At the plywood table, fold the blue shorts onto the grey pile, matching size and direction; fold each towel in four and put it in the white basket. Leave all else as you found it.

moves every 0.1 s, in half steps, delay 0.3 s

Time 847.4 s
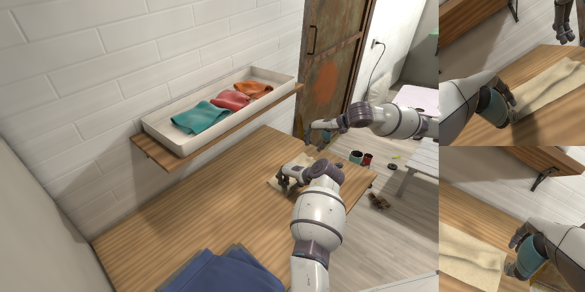C538 R590690476484599504437487577037t521529653i530587655m505587654e726675459 L552703425492599515564517425014t522458653i530424654m506424654e531668289

L518474486494500497500e491484505
L511464493
L506460499
L502472502
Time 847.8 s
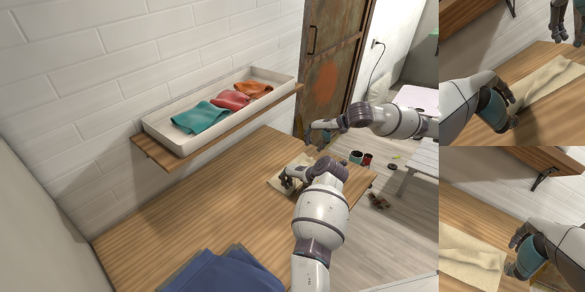C538 R590690476484599504437487577037t521529653i530587655m505587654e726675459 L556701421496599510564510424031t521467653i530416654m506416654e530667289

hold
hold
hold
R514494501502500502500 L503496514500514500500t500503500i500498500m500498500
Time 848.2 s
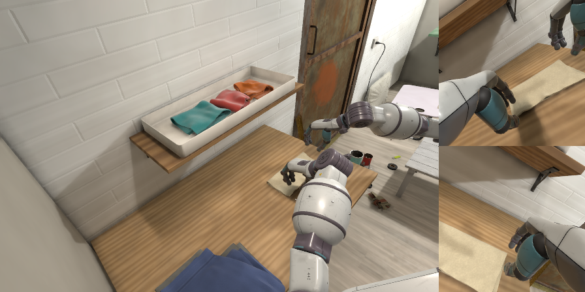C538 R590690476484599504437487577037t521529653i530587655m505587654e726675459 L557695421496600509564509424031t521468653i530416654m506416654e529664291

R526488501502498502500 L503492526500526502500t500502500
R534486502502498502500e538490506 L505492533500532504500t500504500i500496500m500496500
R532486501502498502500 L505492533500534504500t500502500i500498500m500499500
R532486503504498502500 L503494532500534504500t501504500i500496500m500496500
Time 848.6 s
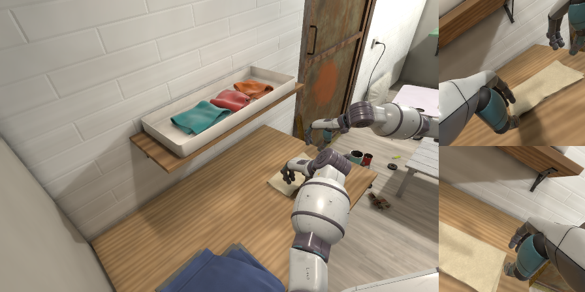C538 R592689476483598504438486577037t521529653i530587655m505587654e727675459 L558695422497600509559509420033t521469653i530415654m506415654e529664291

R530486501 L501492532502532502500t501502500i500499500m500499500
R532488501502498502500 L503494532502532502500t500505500i500496500m500496500e495486512
R532486501502498502500 L505492533502534504500t500502500i500499500m500498500
R532486503502498502500 L505492533502534504500t500505500i500495500m500495500
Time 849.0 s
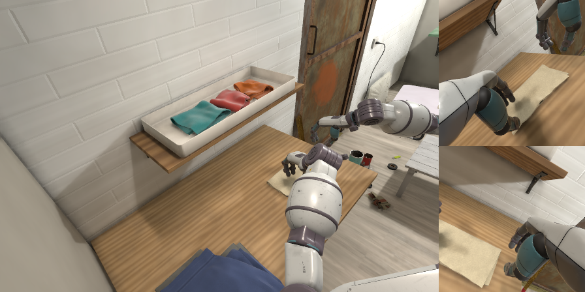C538 R598686477481598506437483575037t521529653i530587655m505587654e735673460 L558693429496600509538510408040t521472653i530412654m506412654e528662294

R532486503502498502500 L505494533500532502500t500501500i500498500m500498500
R532486501502498502500 L503492532500532502500t500504500i500495500m500496500
R530486501502498502500 L503494530500532504500t500502500i500499500m500499500
R526490501 L503498524502532504500t500504500i500496500m500496500
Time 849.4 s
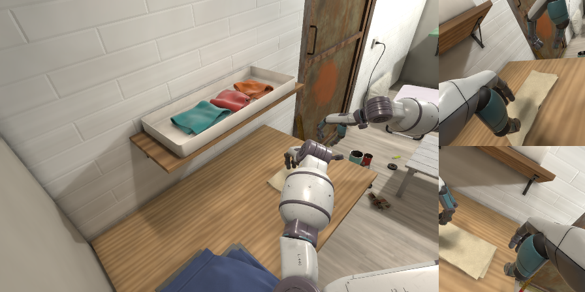C538 R605683477479598508436481574037t521529653i530587655m505587654e742672460 L559692436495599510515511402048t521476653i530408654m505408654e527660297

R522494498502498500500 L506504519502532502500t500502500i500499500m500499500
R518494498 L507508513500532502500t500504500i500497500m500497500
R516492498502500502500 L507508513500530502500t500502500i500499500m500499500
R518492498502500502500e524488499 L507508515500530502500t500503500i500497500m500497500
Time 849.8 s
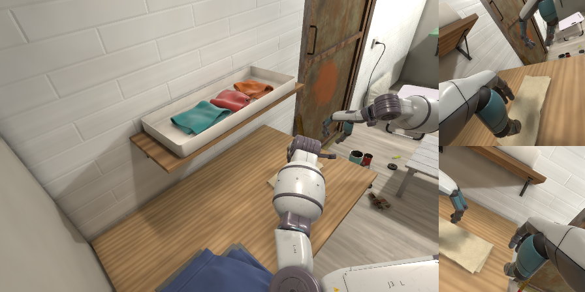C538 R611681477478597509435479573037t521529653i530587655m505587654e749671459 L560691442495599511491511401054t521479653i530405654m505404654e527659302

R518494498502498502500 L509508513500530502500t500501500i500499500m500499500
R518494500 L509506513500532502500t500503500i500497500m500497500
R518494498500498500500 L509508513500532502500t500501500i500499500m500499500
R518492498502498500500 L507506515502530502500t500503500i500497500m500497500
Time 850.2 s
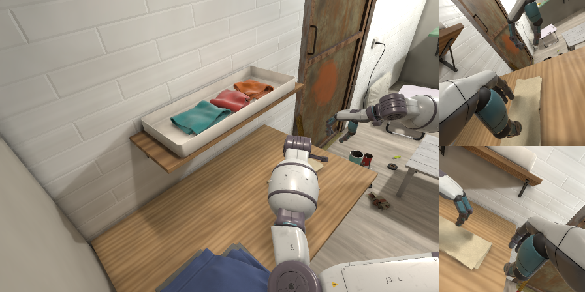C538 R614679477477597510435477572037t521529653i530587655m505587654e754670459 L562693445496599512469510405059t521482653i530402654m505402654e527658305

R518494498 L507508515500530504500t501501500i500499500m500499500e501498526
R518494498502498502500 L509508513500530504500t501504500i500496500m500497500e503498530
R518494498 L509508513500532502500t500501500i500499500m500499500e505500531
R518494498 L507506513500532502500t500504500i500497500m500497500
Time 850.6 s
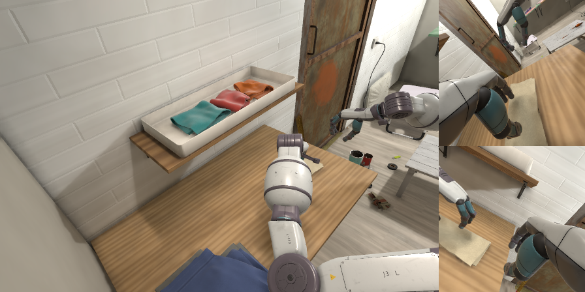C538 R618678477476596511434476571037t521529653i530587655m505587654e758668458 L563694448497599513448510415064t521484653i530400654m505400654e527658309

R518494498 L507510513500528504500
L505532509495518506500t500502500
R504498500502500502500 L504552504493506507500
L500542502
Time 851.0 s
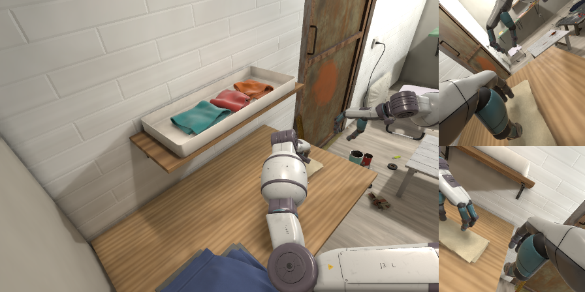C538 R622677476475596512434474571037t521529653i530587655m505587654e763667457 L565695450497599514430508429069t521487653i530397654m505397654e528658316

R500500500500500500500 L500516500498500502500
hold
hold
hold
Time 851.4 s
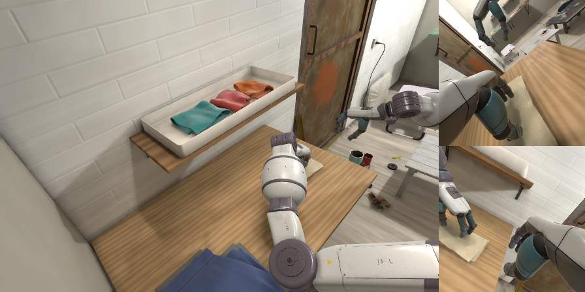C538 R623676476474596512434473570037t521529653i530587655m505587654e765666457 L565703451494599511426503433071t521488653i530396654m505396654e530661320

hold
L498506500
L496520500
L496530500
L496530502
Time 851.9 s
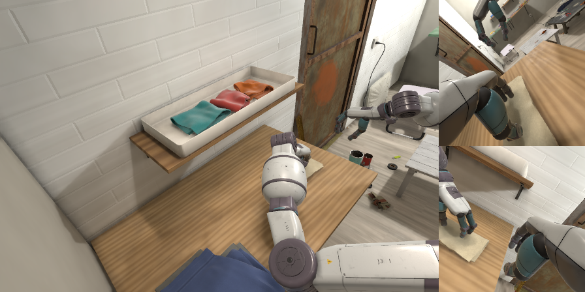C538 R623676476475596512434474571037t521529653i530587655m505587654e765666457 L566703451494599511426503433071t521488653i530396654m505396654e530661320

L496524502
L498520502
L500518500
L500516500i499499500
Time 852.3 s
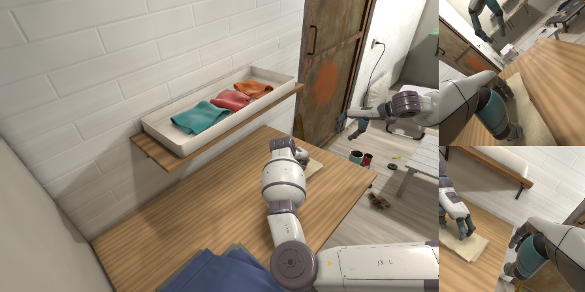C538 R623676476475596512434474571037t521529653i530587655m505587654e765666457 L565709451494599511426503433071t521488653i530396654m505396654e531663320

L498512500
L498510500
Lt500500501m501499500
Lt500500501
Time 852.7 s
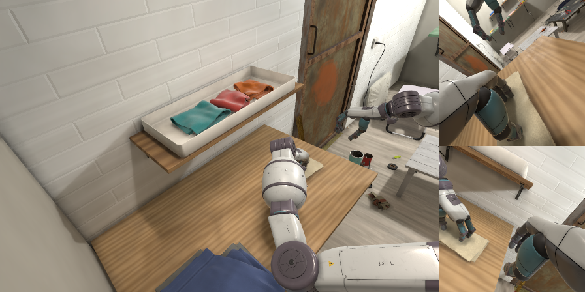C538 R623676476475596512434474570037t521529653i530587655m505587654e765666457 L565710451494599511426502433072t521489653i530396654m505396654e531663320

Lt500498500i500501500m501500500
Lt500492500i500505500m500503500
Lt501484499i500510500m500505500
Lt501478498i500513499m500507499
Lt502473496i500517498m500510498
Lt502482497m500509499
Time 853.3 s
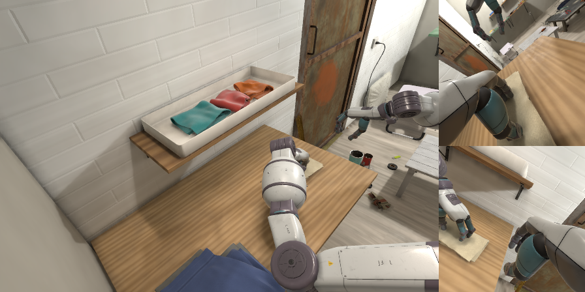C538 R623676476475596512434474570037t521529653i530587655m505587654e765666457 L564709451494599510426502433069t521487653i529398654m506397654e531663320

Lt502492499i500507500m500505500
L500508500t500507502i500497501m500500501
Lt500517503i500491501m500495501
Lt499519502i500489501m500495501
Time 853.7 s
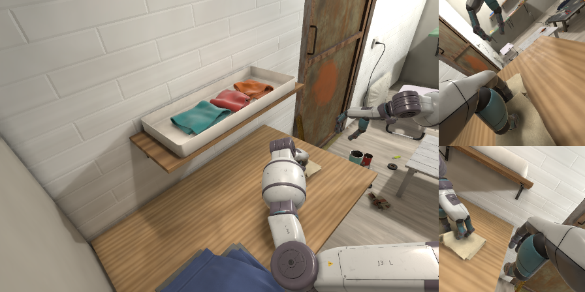C538 R623676476475596512434474571037t521529653i530587655m505587654e765666457 L564710451494599511426503433032t522462650i529413653m506407653e531664320

Lt500519502i501489501m500495501
Lt500516502i501492501
Lt501514501m500499500
Li500496501
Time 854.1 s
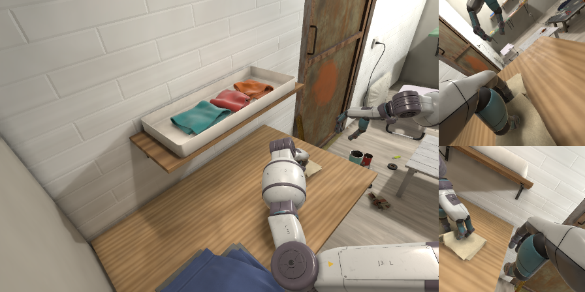C538 R623676476475596512434474571037t521529653i530587655m505587654e765666457 L565710451494599511426503433044t521471652i529408654m506405654e531664320

Lt501500500i500499500
Lt502489500i500505500m500502500
Lt502478498i500512498m500506499
Lt503468494i500519497m500509498
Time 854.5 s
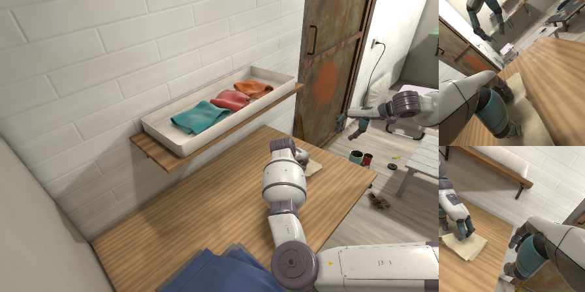C538 R623676476475596512434474571037t521529653i530587655m505587654e765666457 L565709451494599511426503433061t520483653i530401655m506402654e531664320

Lt504467492i499521496m500511498
Lt503480495i500514498m500509499
Lt501496500i500506500
L498508498t499505503i500502501m500503501
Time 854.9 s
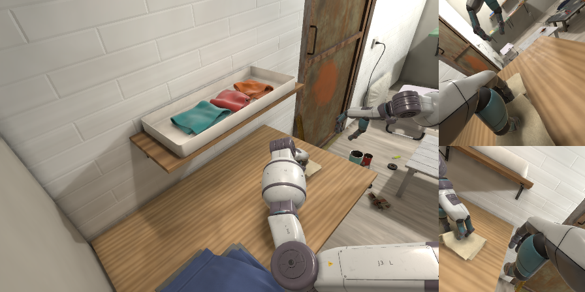C538 R623676476475596512434474570037t521529653i530587655m505587654e765666457 L564710451494599511426503433036t521466651i530411653m506408653e531664320

L498510498t499507503i500500501
Lt499507503
L498512500t500506502i500499500
Lt500510503i500497501m500499501
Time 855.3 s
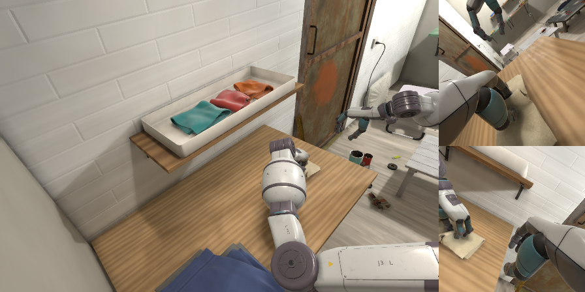C538 R623676476475596512434474571037t521529653i530587655m505587654e765666457 L565710451495599511426504433014t523452649i530420653m506416653e531664320

Lt499514502i500494501m500497501
L498510498t499515502i500493501m500496501
Lt500515502i501493501m500496501
Lt501513502i501494501
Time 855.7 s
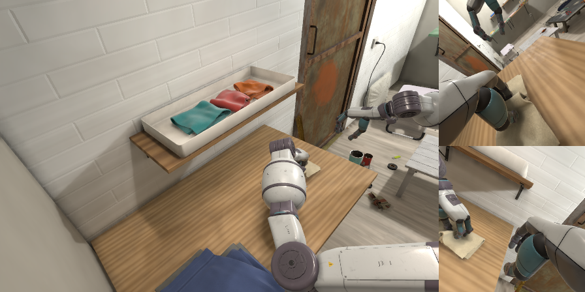C538 R623676476475596512434474570037t521529653i530587655m505587654e765666457 L565710451495599511426504433019t522458651i529419653m506416654e531664320

Lt501512502i501494501m499498500
Lt501511502
L498512500t501502501i500501501m500502500
Lt501494499i500504499m500503499
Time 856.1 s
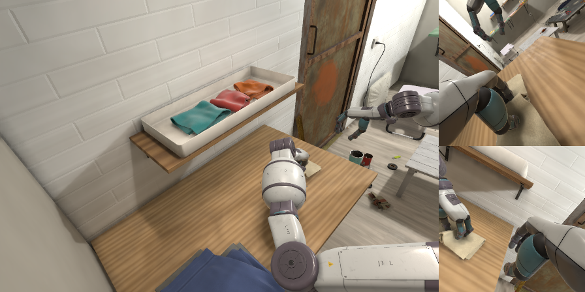C538 R623676476475596512434474571037t521529653i530587655m505587654e765666457 L565710451494599511426503433035t521469652i530414654m506412655e531664320

L498512498t502485497i499509498m501505499
L498510498t503477495i499513497m500507498
Lt504472492i499516496m500509498
L500510500t503478493i500515496m500508498
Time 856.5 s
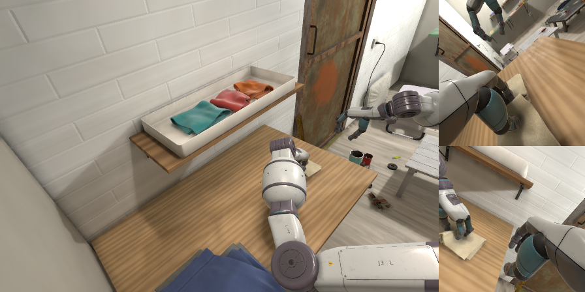C538 R623676476475596512434474570037t521529653i530587655m505587654e765666457 L565710451494599511426503433035t520470653i530414654m506414654e531664320

Lt502482494i500514496m500508498
Lt501487496i500513497
L498510500t502483494i500515496m501507498
Lt501484494m501507498
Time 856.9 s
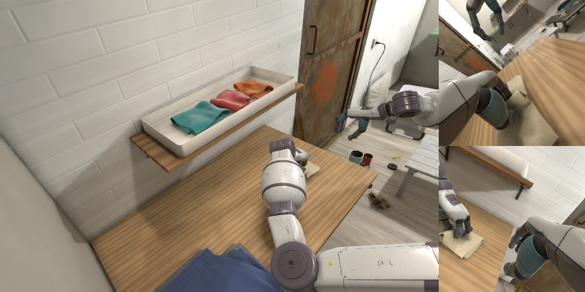C538 R623676476475596512434474571037t521529653i530587655m505587654e765666457 L565710451494599511426503433008t523451649i529423652m506421653e531664320

Lt502481492i500517494m501508498
Lm500508498
Lt502479491i500518494m500509497
Li500519494m500509497
Lt502478491
Li500519493m500509497
Lt502477491i500519493
L498510500t502476490i500520493m501510496
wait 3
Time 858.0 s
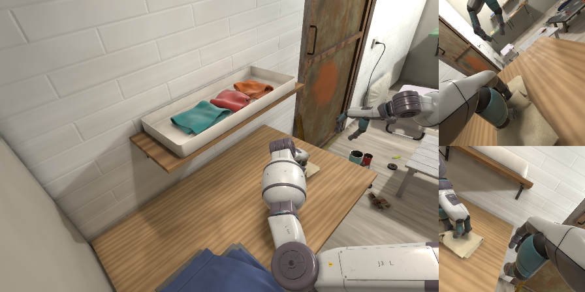C538 R623676476475596512434474570037t521529653i530587655m505587654e765666457 L565710451495599511426504433005t524450650i530425654m506425654e531664320

Li499520492m500510496
hold
hold
Lt502475489
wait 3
L498496500i500521492
L498482500
L498472500500498500500
L500464500502498498500
L500460498502500498500m501509496
L500460500504502496500
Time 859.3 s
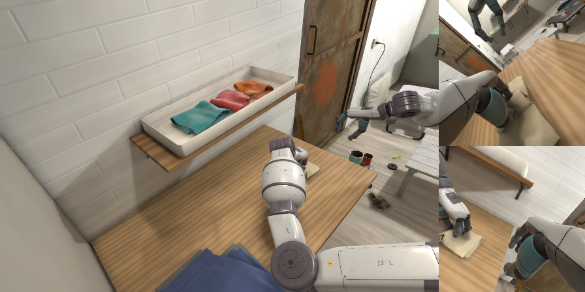C538 R623676476475596512434474571037t521529653i530587655m505587654e765666457 L564707451494599511426503433004t524450651i531425654m506427653e531663320

L500458500504500496500
L500456500505500494500
L500454500505500494500
L500456500505500494500m500509496
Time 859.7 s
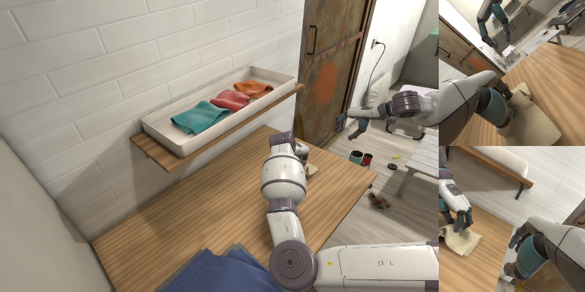C538 R623676476475596512434474570037t521529653i530587655m505587654e765666457 L565700451496599513426506433004t524450651i531425654m506427653e530661319

L500454502505500494500t501475489
L498456502505500494500e492484497
L498456500505500494500
L500456500505500492500
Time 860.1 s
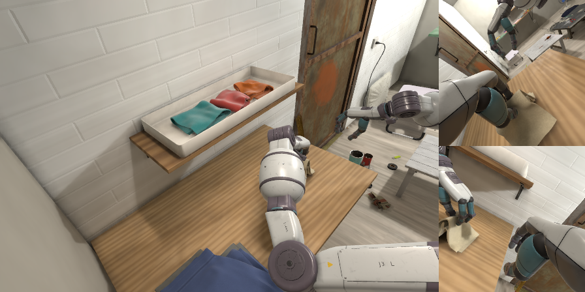C538 R623676476475596512434474571037t521529653i530587655m505587654e765666457 L565691452499599516427511433004t524450651i531425654m506427653e529659318

L502458502505500492500
L500460502505500494500
L500462500504500496500
L500464500505500494500
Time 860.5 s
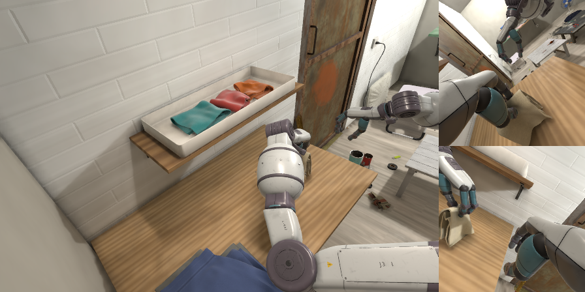C538 R623676476475596512434474571037t521529653i530587655m505587654e765666457 L565681452503598520427516433003t524450651i531425654m506428653e528657318

L500466500505502494500
L500468502504502496500
L500480502502500496500
L500492500
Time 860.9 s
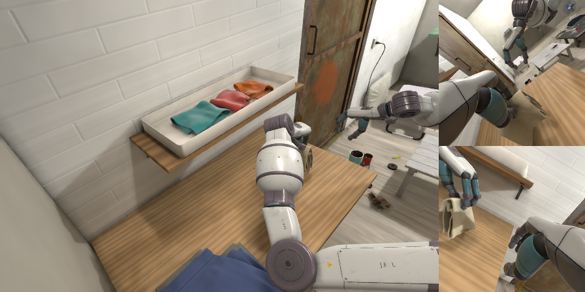C538 R623676476475596512434474571037t521529653i530587655m505587654e765666457 L565673452507597523428521434003t524450650i531425654m506427653e527655318

hold
L500500500
hold
hold
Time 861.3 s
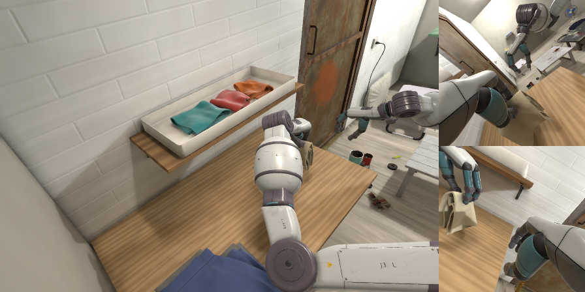C538 R623676476475596512434474571037t521529653i530587655m505587654e765666457 L565669453509596525429524434003t524449650i531425654m506427653e527655318

hold
hold
hold
hold
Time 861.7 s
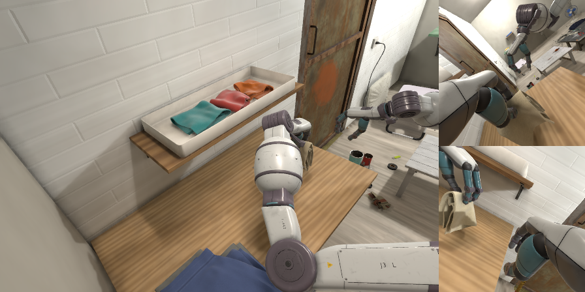C538 R623676476475596512434474571037t521529653i530587655m505587654e765666457 L565669453509596525429524434003t524449650i531425654m506427653e527655318

hold
hold
hold
hold
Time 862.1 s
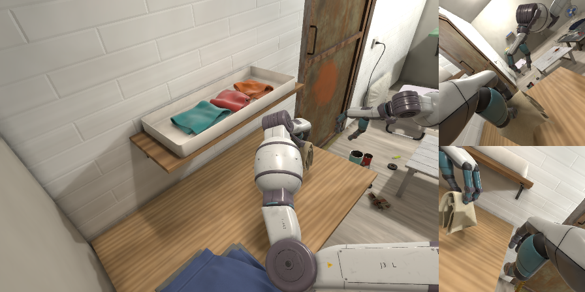C538 R623676476475596512434474571037t521529653i530587655m505587654e765666457 L565669453509596525429524434003t524449650i531425654m506427653e527655318

L500478500
L500456502502500498500e493478505
L500444502
L500446500502500498500
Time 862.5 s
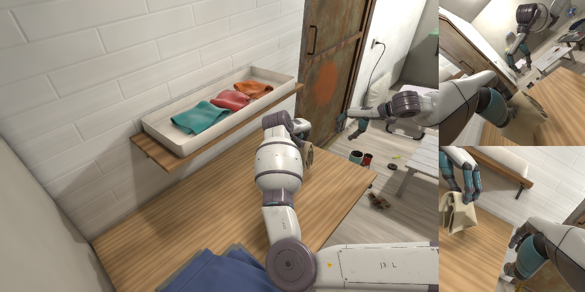C538 R623676476475596512434474571037t521529653i530587655m505587654e765666457 L565669453509596525429524434003t524449650i531425654m506427653e527655318

L498444502502500496500
L498444502502502496500
L498442502502502496500
L500438502504500496500
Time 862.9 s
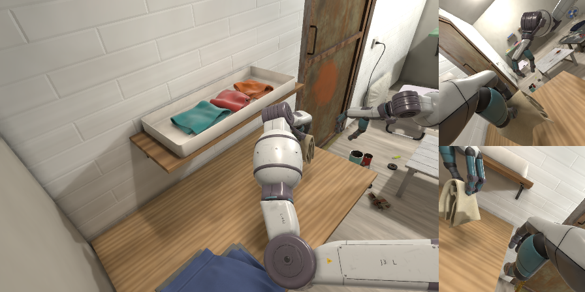C538 R623676476475596512434474571037t521529653i530587655m505587654e765666457 L565659453510596526429525434003t524449650i531425654m506427654e526651319

L500438502
L500436502502500498500e495472510
L498432502502500496500i498522492
L498432502504500496500
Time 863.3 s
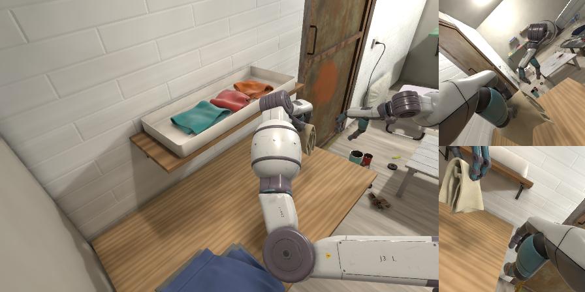C538 R623676476475596512434474571037t521529653i530587655m505587654e765666457 L565647453513595528429529435003t524449650i531424654m506427654e525647322

L498434502504500496500
L498430502t502475489i500522491m500510496
L498430502502502496500
L498428502e498466516
